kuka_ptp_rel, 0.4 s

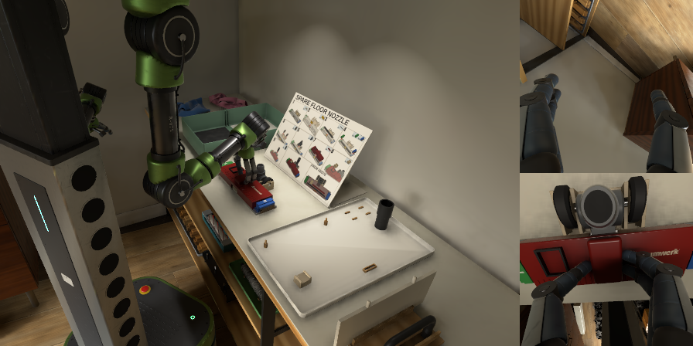R joints 11 -11 117 37 -92 113, 411 -223 836, -1 -2 -100, -47 -88 2, 41, tips 0 -29 144, 12 30 146, -12 30 146. L joints 34 -23 128 -28 -110 -35, 282 427 853, 33 35 -88, -94 6 -33, 126, tips 0 75 145, 12 -74 147, -12 -74 147. Torso joints 638. Base. Camera -496 -797 1529, 74 41 -53, 50 -86 2

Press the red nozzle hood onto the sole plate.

R: PTP_REL {A1 1.19, A2 -0.65, A3 3.60, A4 1.05, A5 -1.86, A6 -1.70}
R: GRIP(53.1)
R: SET_thumb({thumb_x 0.0, thumb_y -6.8, thumb_z 0.9})
R: SET_index({index_x 0.0, index_y 4.9, index_z 0.2})
R: SET_middle({middle_x 0.0, middle_y 4.6, middle_z 0.2})
